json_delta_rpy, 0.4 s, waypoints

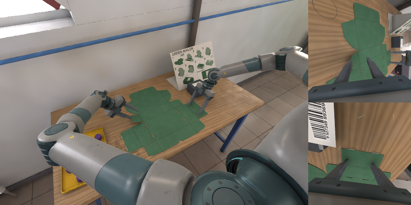R 582 -235 18, 0 38 -93, -100 -1 0, 90. L 707 180 71, 0 -63 -78, 0 -78 63, 57. Base. Camera 91 337 762, 64 -33 -70, -48 -88 -3

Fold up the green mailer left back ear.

{"right": {"position": {"x": -2.9, "y": 0.1, "z": -15.8}, "rotation": {"roll": -0.2, "pitch": -0.1, "yaw": 0.0}}, "left": {"position": {"x": 1.4, "y": 33.8, "z": -42.0}, "rotation": {"roll": -10.8, "pitch": 0.0, "yaw": -0.1}, "grip": 0.23}}
